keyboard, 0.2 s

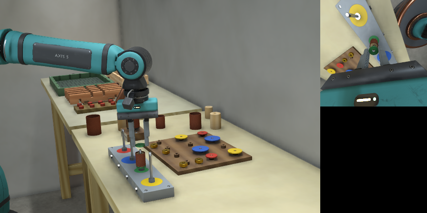R -78 404 1240, 1 100 0, -100 1 -1, 27. Camera 517, -1 24 97, 100 5 0

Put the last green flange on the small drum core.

> f1 x26
